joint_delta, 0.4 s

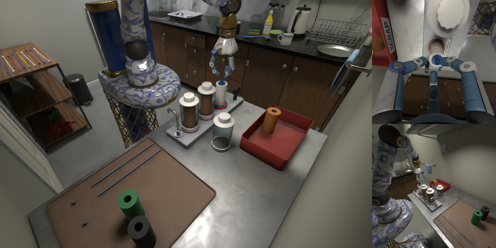R joints 29 28 69 110 -29 62 -106, 425 175 218, 0 0 -100, -92 39 0, 30, tips 0 -25 147, 19 11 146, -19 10 146. Torso joints 578. Base. Camera 818 -453 582, -53 52 -67, 73 69 -4

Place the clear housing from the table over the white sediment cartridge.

R577525492428491554383524t500489500i511507501m489508501 B500500500
